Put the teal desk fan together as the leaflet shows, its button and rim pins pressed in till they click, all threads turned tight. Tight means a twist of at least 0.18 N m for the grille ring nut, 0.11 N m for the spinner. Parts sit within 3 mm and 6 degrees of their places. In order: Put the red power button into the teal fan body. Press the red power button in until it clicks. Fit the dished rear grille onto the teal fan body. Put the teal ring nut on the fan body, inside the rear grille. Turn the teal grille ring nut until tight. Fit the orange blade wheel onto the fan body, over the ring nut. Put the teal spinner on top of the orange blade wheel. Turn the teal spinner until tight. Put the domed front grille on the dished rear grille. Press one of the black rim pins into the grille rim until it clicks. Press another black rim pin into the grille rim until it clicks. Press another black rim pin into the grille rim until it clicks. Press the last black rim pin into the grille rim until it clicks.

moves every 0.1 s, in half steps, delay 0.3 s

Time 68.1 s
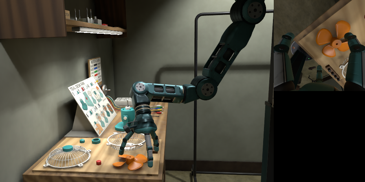C511 R504606490494600498470500595148t500416653i573542653m427542653e568549518

hold
R500488500t500506500i495497500m505497500
R500468500t500512500i490494500m510494500
R497448500498500504500t500511500i490494500m510494500
R493432498497500511500t500509500i491495500m509495500
R494440497492500524500t500506500i491495500m509495500
R497460500486500540500t500505500i491495500m509495500
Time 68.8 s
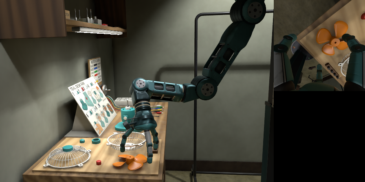C511 R504603490494600498470500595139t500422653i567539653m433539653e567549518

R500476500484500547500t500505500i491495500m509495500
R503482500487500545500t500507500i491495500m509495500
R501488501490500534500t500508500i491495500m510494500
R499494501492500521500t500508500i490494500m510494500
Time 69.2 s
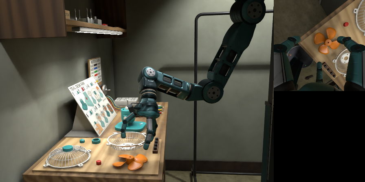C511 R502590490471595490470500595111t500433653i554531653m446531653e574553519

R497500500495500513500t500508500i490494500m510494500
R499502499t500508500i490494500m510494500
Rt500508500i489494500m511494500
Rt500509500i489494500m511494500
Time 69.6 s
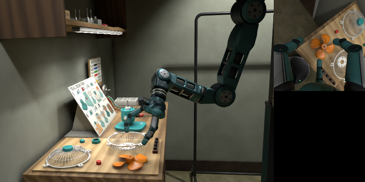C511 R502587490450585484470500595088t500443653i543525653m457525653e587557522

Rt500512500i489494500m511493500
Rt500512500i490494500m510494500
Rt500513499i495497499m505497499 B501500500
Rt500513499i496498499m504498499 B510500500
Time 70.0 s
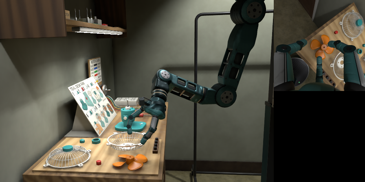C511 R501588490449585484470500595065t500452653i532519653m468518653e588558522

Rt500506498i492495497m508495497 B525500499
Rt500520492i472484485m527484485 B540500499
Rt500503501i500500501m499500501 B549500499
B553500499
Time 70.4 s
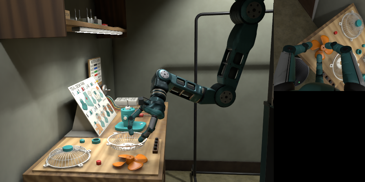C511 R500587490449584484470500595039t500470652i523513652m477513652e587558522

Rt500494504 B550500499
B541500499
B527500499
B511500499
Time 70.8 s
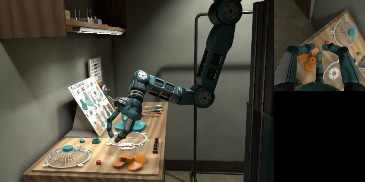C511 R479588490449585484470500595023t500476652i515509650m484509650e567558522

hold
hold
hold
hold
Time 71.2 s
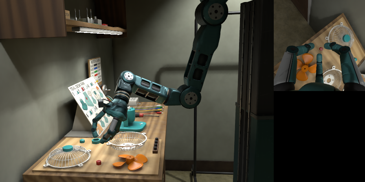C511 R466588490450585484471500596034t500475652i521512653m478513653e554558522

hold
hold
hold
hold
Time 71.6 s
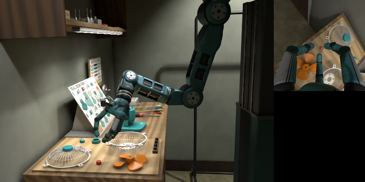C511 R467588490449585484471500596034t500474652i521512653m478513653e554558522

hold
R496502501506490503500
R490504501514478509500
R483504502524462514500
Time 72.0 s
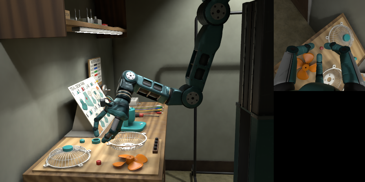C511 R468588490449585484471500596034t500474652i521512653m478513653e554558522

R481504504532448520500
R477504505540440523500
R476506506544436524500
R476506506547436524500
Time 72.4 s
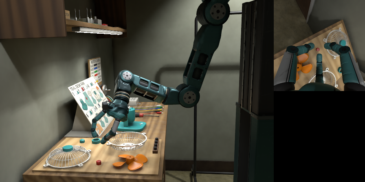C511 R465588491446583484451485586034t500475652i521512653m478513653e551557521

R479504506549436523500
R480504508550436522500
R483502508553438522500
R487502509556438519500
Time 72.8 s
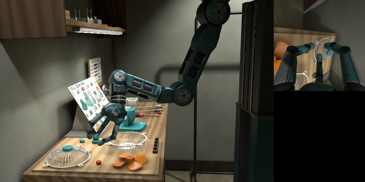C511 R460589492440578484427454550034t500475652i521512653m478513653e545554519

R494502511556438516500
R498502510556438511500
R502502509556438505500
R504502507555436501500
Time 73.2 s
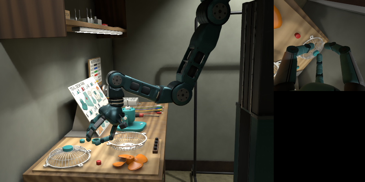C511 R456590494435575484427433482034t500475652i521512653m478513653e542553516

R507504507552436498500
R508504506551436496500
R508504506550436495500
R510504505547434492500
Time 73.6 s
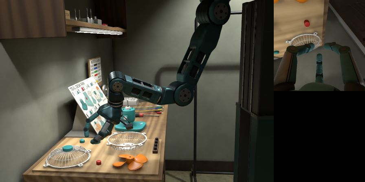C511 R457591496441579485452451427034t500474652i521512653m478513653e543553512

R510506505544432492500
R510506505541430492500
R511506506540428490500
R510506505536428489500
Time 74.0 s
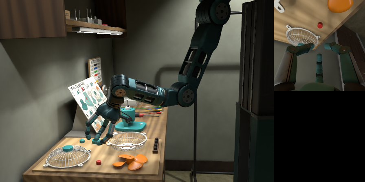C511 R459592497452587489496485401034t500475652i521512653m478513653e545554511

R510506505533428489500
R508506506530426488500
R508506506527428488500
R508504506522438491500
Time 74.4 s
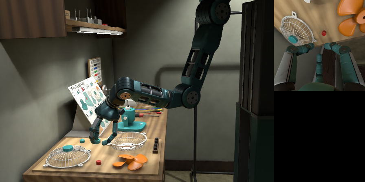C511 R461593498465593492548511413034t500475652i521512653m478513653e549555512

R507504505516448494500
R506502503510464493500
R503500500507480496500
R500500500503490497500
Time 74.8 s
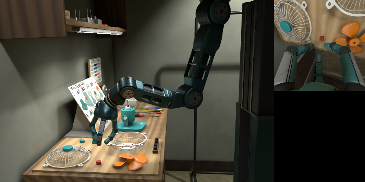C511 R463595500476597495585518450034t500475652i521512653m478513653e552557515

R501502501501494499500
hold
R501500499
hold
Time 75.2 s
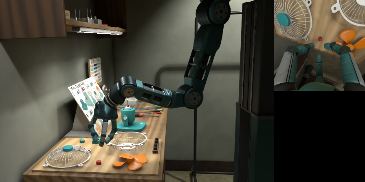C511 R464595500480598496592518464034t500475652i521512653m478513653e553557516

hold
R496514498500500494500
R489530497502500487500
R482548495505498479500
R479562495505498473500
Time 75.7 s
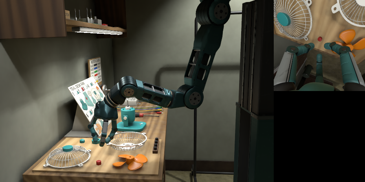C511 R464595500480598496592517465034t500475652i521512653m478513653e553557516

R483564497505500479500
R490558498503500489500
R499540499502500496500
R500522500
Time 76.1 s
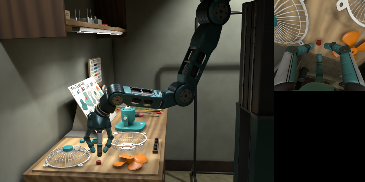C511 R461605499494600499594505466034t500475652i521512653m478513653e544553513

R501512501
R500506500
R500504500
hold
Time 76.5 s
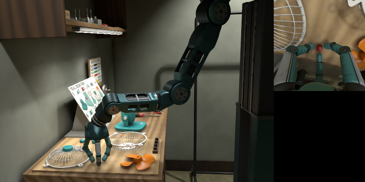C511 R460615499500600500594500466034t500475652i521512653m478513653e539551512

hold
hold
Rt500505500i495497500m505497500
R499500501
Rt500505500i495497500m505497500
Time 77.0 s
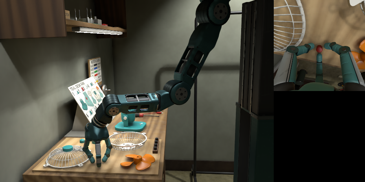C511 R460616499500600500594500466034t500475652i521512653m478513653e540551512

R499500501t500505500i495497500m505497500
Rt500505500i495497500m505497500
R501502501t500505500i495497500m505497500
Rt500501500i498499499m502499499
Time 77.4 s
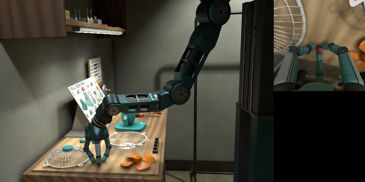C511 R460615499500600500594500466024t500479652i517510653m483510653e539551512

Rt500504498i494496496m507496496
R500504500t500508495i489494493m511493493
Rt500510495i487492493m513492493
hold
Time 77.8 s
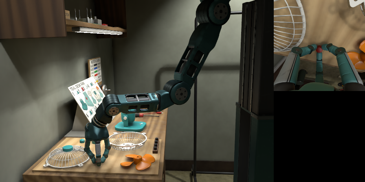C511 R460616499500600500594500466017t500483653i514508654m485508654e540551512

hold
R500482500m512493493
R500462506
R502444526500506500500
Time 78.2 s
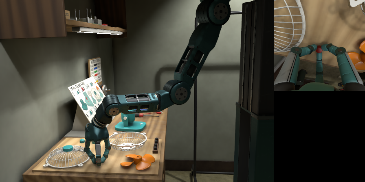C511 R460616499500600500594500466015t500484652i513508652m487508652e539551512

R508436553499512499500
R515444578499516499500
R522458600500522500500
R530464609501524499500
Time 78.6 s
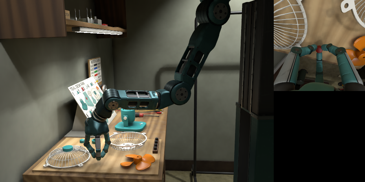C511 R460609501500600500593501464015t500484652i513508652m487508652e540552513

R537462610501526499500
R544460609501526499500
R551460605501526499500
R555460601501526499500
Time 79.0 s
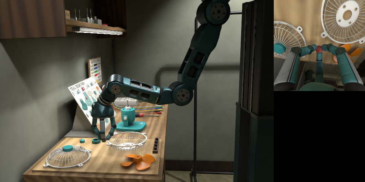C511 R464599518499600499588500453015t500484652i513508652m487508652e545554520

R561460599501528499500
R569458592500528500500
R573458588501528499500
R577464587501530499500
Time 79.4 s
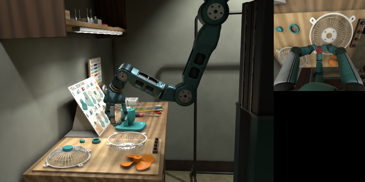C511 R476589545500600500575500434014t500484652i513508652m487508652e550557527

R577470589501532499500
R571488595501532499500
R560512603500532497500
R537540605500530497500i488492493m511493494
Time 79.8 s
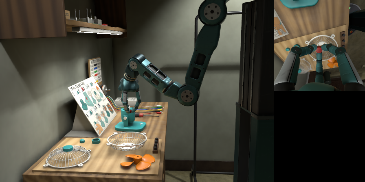C511 R493580564499600499559500419014t500484652i513508652m487508652e556558532

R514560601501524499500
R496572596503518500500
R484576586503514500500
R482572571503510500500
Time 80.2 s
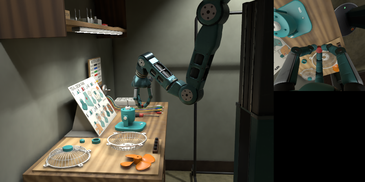C511 R506582586500600499538499408014t500484652i513508652m487508652e559558537

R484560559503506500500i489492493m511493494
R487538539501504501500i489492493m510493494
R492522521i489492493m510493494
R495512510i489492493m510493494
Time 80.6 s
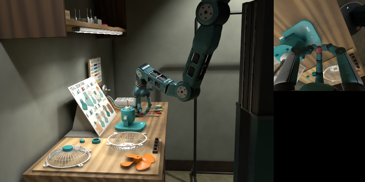C511 R505598605501600499527499404014t500484652i513508652m487508652e556556544

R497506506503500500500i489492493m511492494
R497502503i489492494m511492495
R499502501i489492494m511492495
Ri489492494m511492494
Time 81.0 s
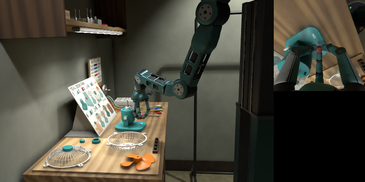C511 R503604611500600499525499403014t500484652i513507652m487508652e554554548

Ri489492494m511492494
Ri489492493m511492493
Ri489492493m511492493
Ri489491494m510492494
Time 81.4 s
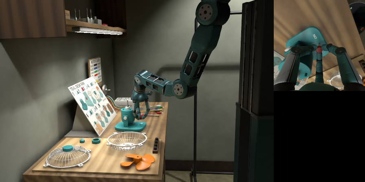C511 R503605611500600500525500403015t500484652i513508652m487508653e553554548

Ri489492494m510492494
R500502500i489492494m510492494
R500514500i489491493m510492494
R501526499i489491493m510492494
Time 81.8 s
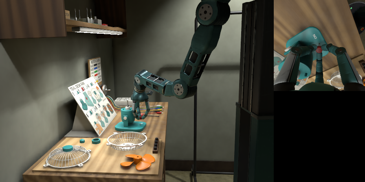C511 R503605611500600500525500403014t500484652i513508652m487508652e553554548

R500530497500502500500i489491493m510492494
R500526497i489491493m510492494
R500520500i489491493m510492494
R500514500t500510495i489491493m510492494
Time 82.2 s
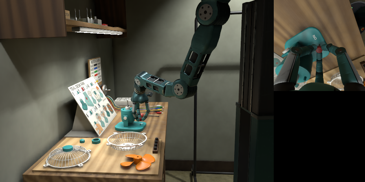C511 R503608611500600500525500403014t500484652i513508652m487508652e554554547

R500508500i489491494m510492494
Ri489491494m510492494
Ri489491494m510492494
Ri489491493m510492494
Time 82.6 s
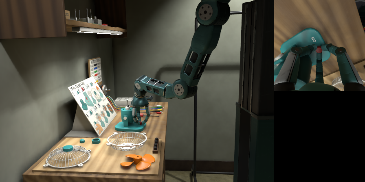C511 R503612611500600500525500403014t500484652i513507652m487508652e554554547

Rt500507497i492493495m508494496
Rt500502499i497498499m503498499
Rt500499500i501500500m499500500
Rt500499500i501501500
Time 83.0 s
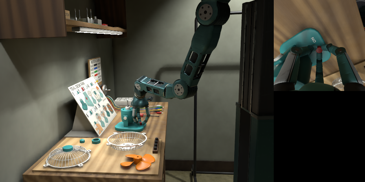C511 R503613611500600500525500403014t500484652i513508652m487508652e554554547

Rt500498500i501501500m499501500
Rt500498500i502501500m498501500
Rt500496500i503502500m497502500
Rt500498500i504502500m496502500
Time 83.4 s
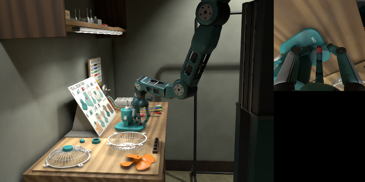C511 R503613611500600500525500403017t500482652i514508653m485508653e554554547

hold
hold
R500498500t500499500
R500490500
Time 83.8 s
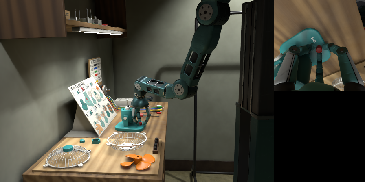C511 R503613611500600500525500403024t500479652i517510653m482510653e554554547

R500484500
R499484499
R497486500
hold
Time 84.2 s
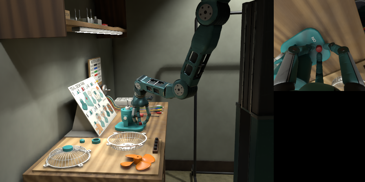C511 R503611611500600500525500403027t500478652i519511653m481511653e554554547

hold
hold
Rt500504500i495497499m505497499
hold
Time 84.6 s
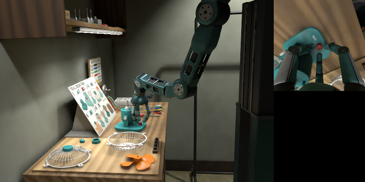C511 R503609611500600500525500403028t500478652i519511653m481511653e554554547

Rt500504501i495497500m505497500
Rt500504500i496498500m504498500
Rt500505500i496498500m504498500
Rt500506500i496497500m505497500
Rt500505500i496498500
